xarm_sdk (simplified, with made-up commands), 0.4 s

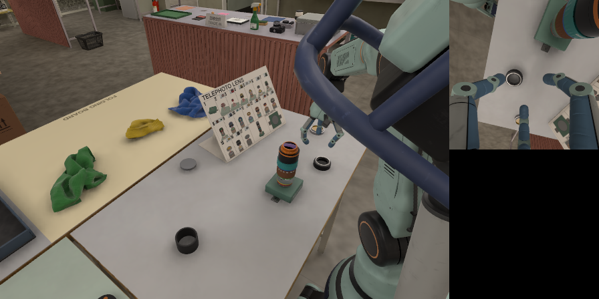R 246 -276 152, 0 1 -100, 99 -15 0, 73, tips 0 -44 146, 38 22 146, -39 22 147. Base. Camera 38 500 701, 49 -62 -62, -80 -60 -4
arm.set_servo_cartesian([246.1, -275.5, 152.4, 179.9, -0.4, 81.4])
arm.set_gripper_position(434)
arm.move_thumb(0.0, -43.9, 146.1)
arm.move_index(38.0, 22.3, 146.1)
arm.move_middle(-39.0, 22.3, 146.9)
base.move(0.0, 0.0, 0.0)

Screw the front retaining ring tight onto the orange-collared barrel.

arm.set_servo_cartesian([232.1, -321.4, 84.2, 180.1, 0.3, 112.0])
arm.set_gripper_position(435)
arm.move_thumb(0.0, -43.6, 146.1)
arm.move_index(38.4, 22.3, 146.0)
arm.move_middle(-39.0, 22.2, 147.0)
